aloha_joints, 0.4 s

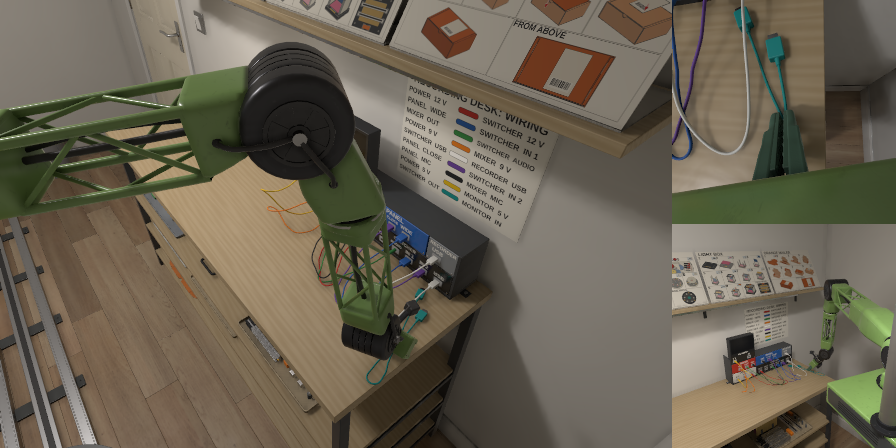R joints 15 77 94 -54 -31 12, 960 -138 822, 53 29 -80, 49 -87 0, 3. Torso joints 971. Base. Camera 579 -613 1676, 31 70 -65, 92 -40 1
[0.263, 1.343, 1.641, -0.946, -0.544, 0.212, 0.03, 0.971, 0.000, 0.000, 0.000]

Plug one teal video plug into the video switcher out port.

[0.263, 1.343, 1.641, -0.945, -0.544, 0.212, 0.00, 0.971, 0.000, 0.000, 0.000]
